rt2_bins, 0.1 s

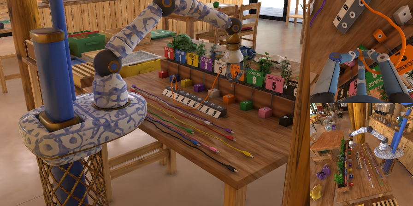R 631 -137 979, 9 4 -100, 96 26 9, 6, tips 0 -13 144, 8 5 145, -9 5 145. Base. Camera -537 -1203 1505, 52 77 -38, 82 -57 -4

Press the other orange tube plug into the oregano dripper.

0 135 139 129 129 121 117 187 128 128 128 128 128 128 128 128 128 128 128 128
